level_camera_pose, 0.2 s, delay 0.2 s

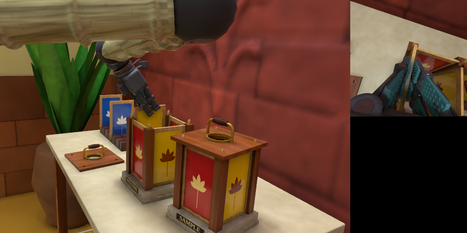R -70 221 988, 51 80 30, 51 0 -86, 5. Base. Camera 1233, 1 24 97, 100 -5 0
R483555497551580530551500414005 B500500500

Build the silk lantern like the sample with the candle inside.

R483564497551580530551499414000
